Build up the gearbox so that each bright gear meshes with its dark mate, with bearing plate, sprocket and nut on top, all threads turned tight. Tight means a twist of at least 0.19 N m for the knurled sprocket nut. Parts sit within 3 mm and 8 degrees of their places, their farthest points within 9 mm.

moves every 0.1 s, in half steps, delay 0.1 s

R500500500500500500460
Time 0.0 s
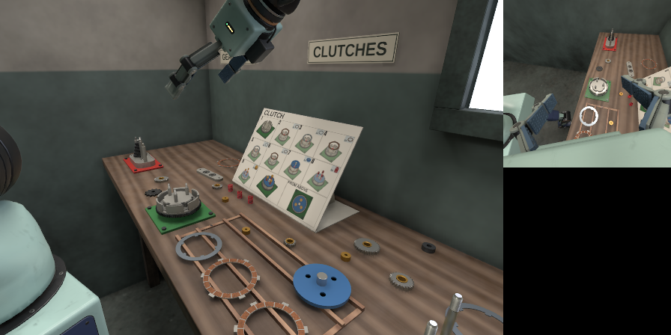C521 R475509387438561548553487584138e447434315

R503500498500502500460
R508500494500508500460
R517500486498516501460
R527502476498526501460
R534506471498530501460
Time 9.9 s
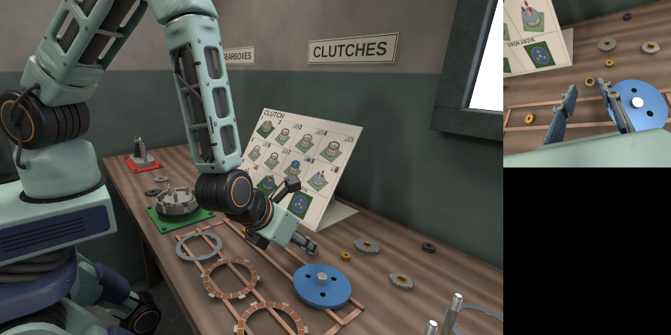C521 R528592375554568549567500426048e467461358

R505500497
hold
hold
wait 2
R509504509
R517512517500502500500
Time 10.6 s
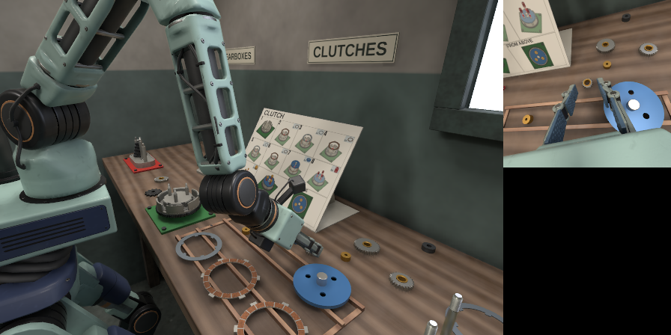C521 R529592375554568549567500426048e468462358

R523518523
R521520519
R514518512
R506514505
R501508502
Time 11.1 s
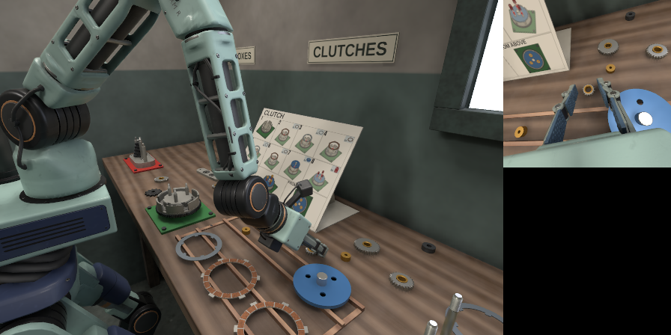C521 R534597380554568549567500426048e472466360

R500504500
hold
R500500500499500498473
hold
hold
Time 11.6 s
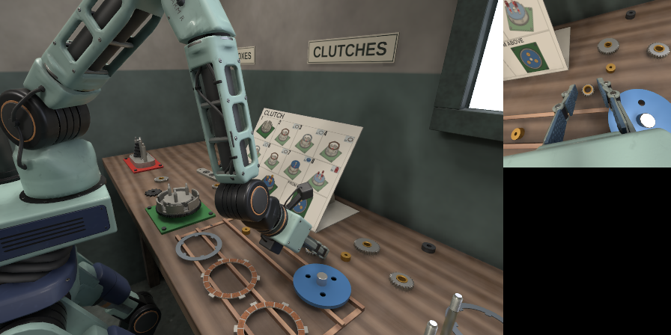C521 R534598380555568549567500426046e472466360

hold
hold
hold
hold
hold
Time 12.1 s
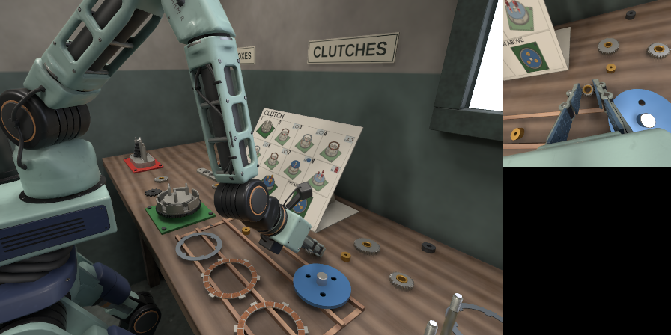C521 R534598380555568549567499426030e472466360

hold
hold
R500484500
R498468504
R488460518500494500500
R476460539502488499500
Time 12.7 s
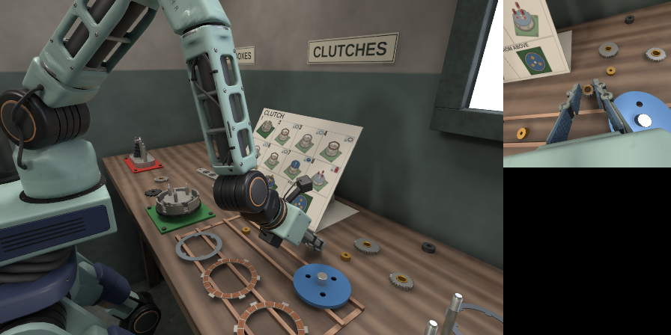C521 R534593380555568549567499426029e470464361

R463466565502480499500
R451472586500472500500
R445476595501470502500
R442476595503470500500
R442478595502468499500
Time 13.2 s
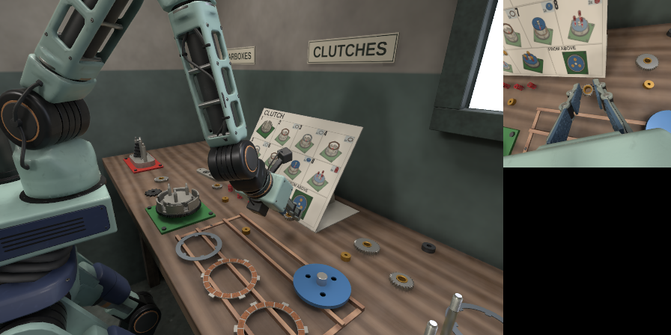C521 R520584403541568561583500444029e463454369

R440478596500468500500
R444476594501470502500
R441474593503468500500
R441472590502468499500
R441470590500468500500
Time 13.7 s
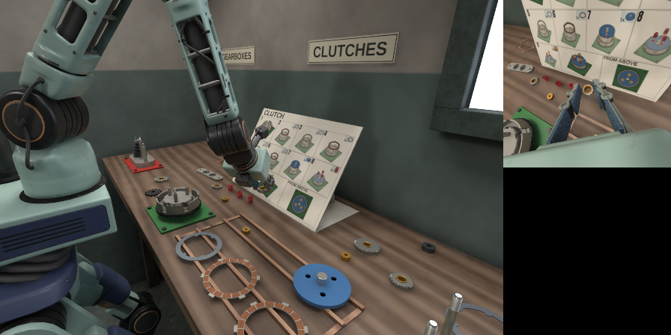C521 R504577429522567571596499471029e456449378

R440468589501468502500
R439466587501468502500
R438464585502466499500
R438462586502466499500
R437460584500466500500
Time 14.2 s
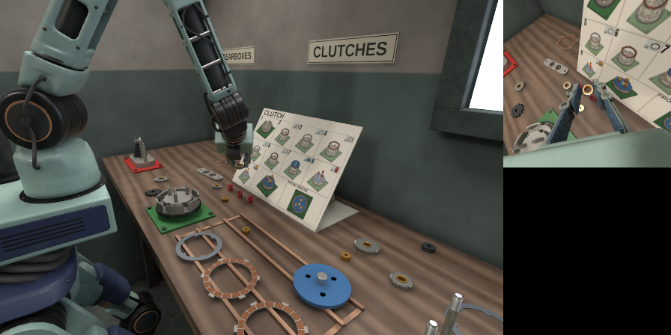C521 R489569451501567574600499499029e450445385

R437458584500466500500
R435456581501466502500
R435454578501466502500
R437454577500466500500
R435452578500464500500
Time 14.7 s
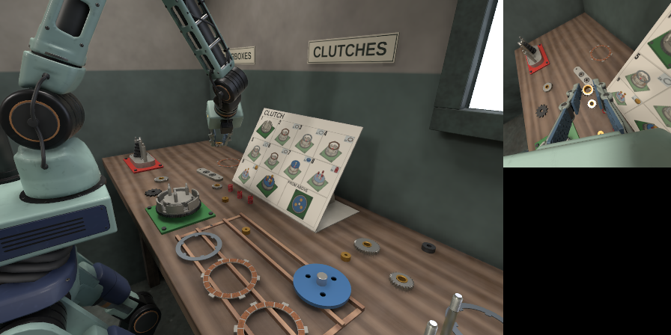C521 R472557473478568570595500531029e443442392

R435450578500464500500
R434450576500466500500
R431454576502468499500
R428460575503468500500
R422468573501472502500
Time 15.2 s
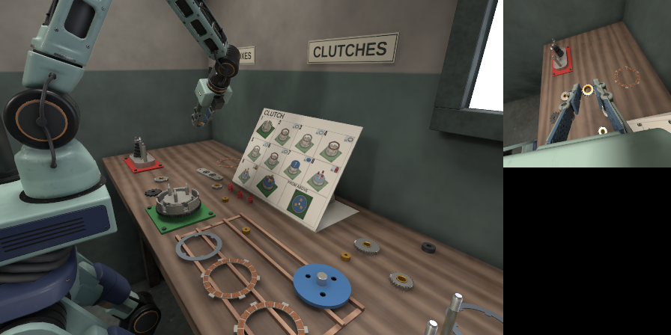C521 R454544494457569559580499559029e439442400

R414478568500480500500
R408492560502488499500
R405504553
R403520547501502502500
R402530538501508502500
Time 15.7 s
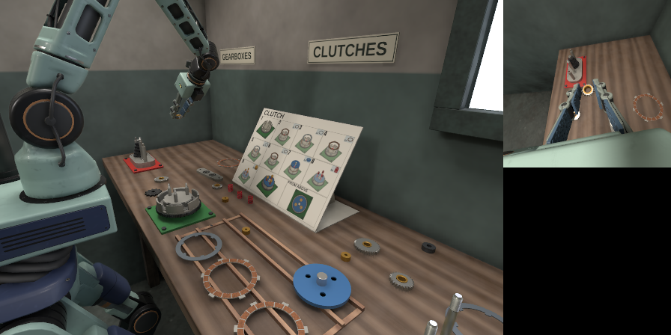C521 R429542512449569552571500570029e436444409

R402538530501514502500
R402542528500518500500
R404544527500518500500
R405546528500518500500e505516531
R409542535500514500500
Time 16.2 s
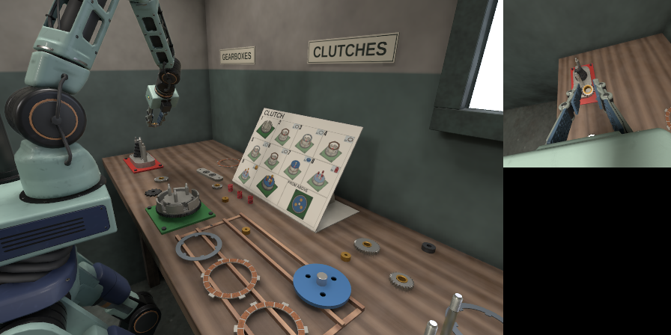C521 R400554522457568559581500559029e432446417

R418536543500510500500
R435526546
R454516540
R474508528
R486504518
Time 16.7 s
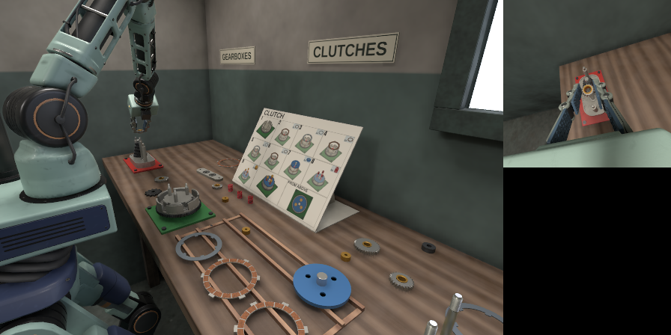C521 R384560532460568561583500555029e433453427

hold
hold
hold
hold
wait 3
R498506501500496500500
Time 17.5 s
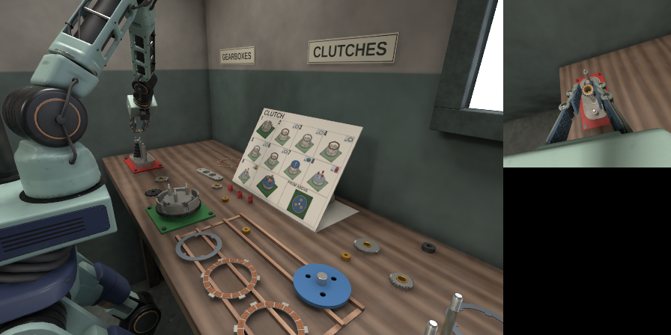C521 R383561533460568561583500555029e433454430

R497514502500494500500
R497514502500494500500
R497510502500494500500
hold
hold
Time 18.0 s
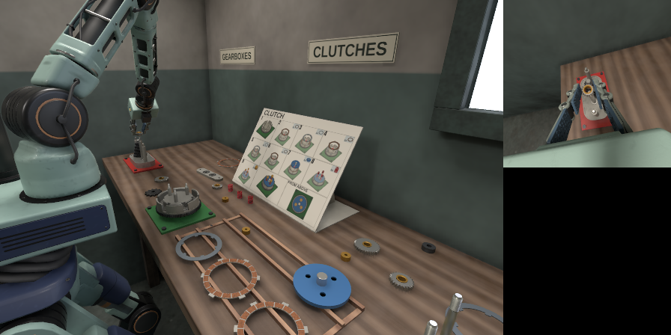C521 R382564534457568559581500559029e433456432

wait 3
R500502500
R500506500
R500510500
R502512499
R502512499
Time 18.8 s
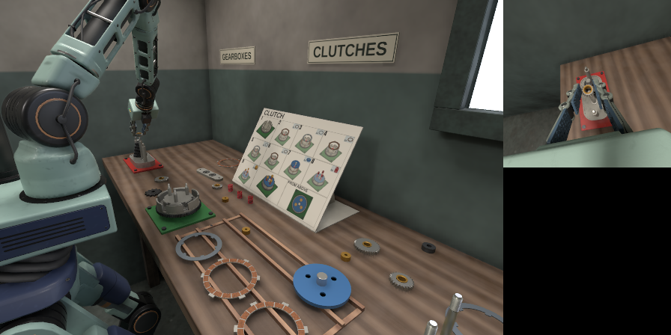C521 R382565534457568559581500559029e434457433

R500510500
R500510500
R500510500
R500512500
R500512500
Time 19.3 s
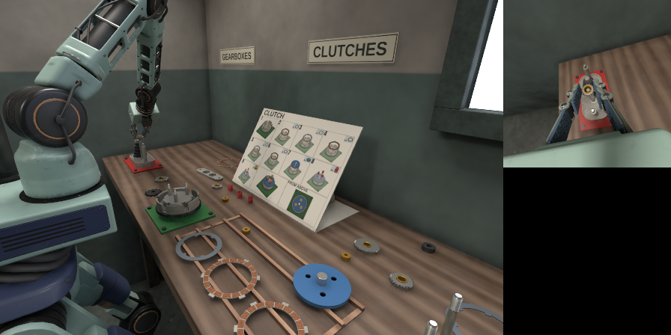C521 R382568533457568559581500559029e438460434

R500510500e496502505
R502510499499498498500e489500505
R499512498e489500505
R500512500e492502506
R502510499500502500500e495502506
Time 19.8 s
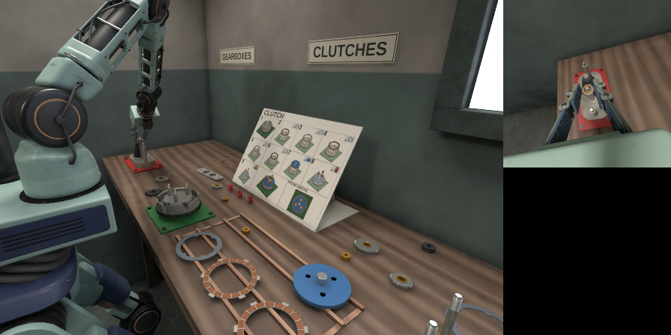C521 R382571534456568558580500560029e438462436

R502512499e495502506
R502512499e492502506
R502512499e492502506
R500510497e492502506
R500510497
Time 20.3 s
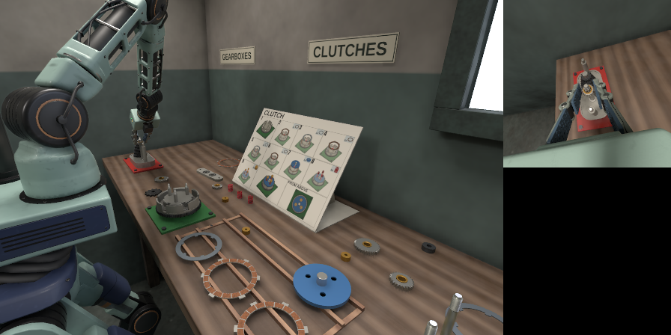C521 R382574534457568559580500559029e436462437

R500510497
R502512499
R502512499
R500512497
R500510497
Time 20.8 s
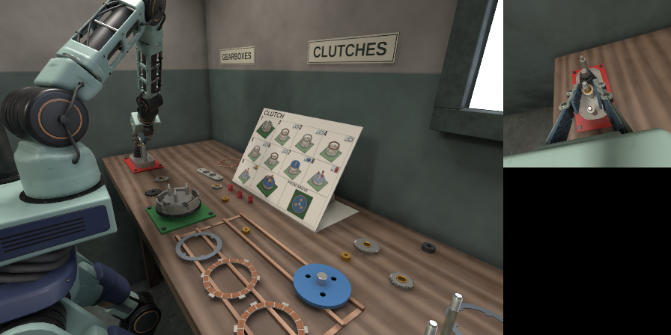C521 R382577534457568559580500559029e434463439

R500510497
R500512497
R500512497
R502510499
R502510499
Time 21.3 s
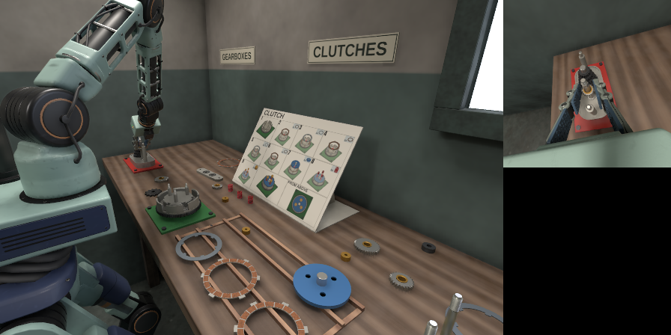C521 R382580534457568559581500559029e432464441

R500510497
R500512497
R500512497
R500512497
R500510497
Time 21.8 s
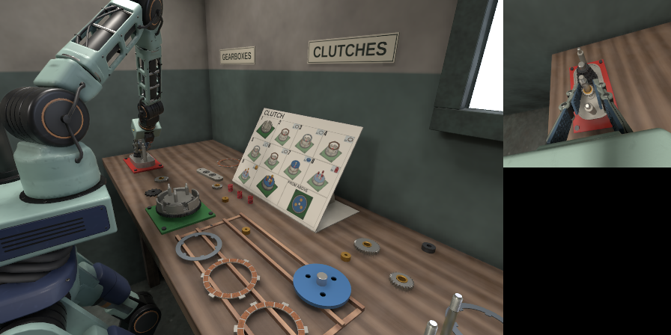C521 R382583534457568559581500559029e431465443

R500510497
R500510497
R500512497
R500512497
R500510497
